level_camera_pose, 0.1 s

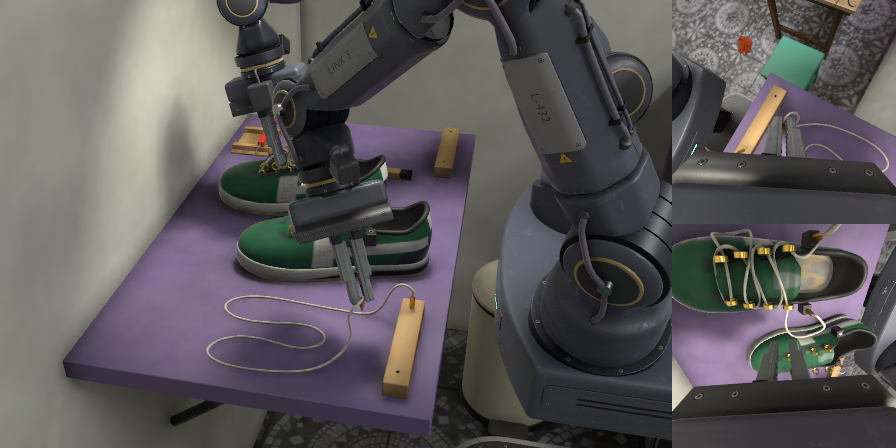R -72 517 1003, 25 95 -21, 95 -28 -13, 14. L 27 547 714, 25 85 -46, -96 16 -23, 5. Base. Camera 645, 0 54 84, 100 0 0
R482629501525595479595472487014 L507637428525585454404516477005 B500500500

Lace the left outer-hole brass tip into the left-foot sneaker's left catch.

R482630497 L499635437525596485404523486000
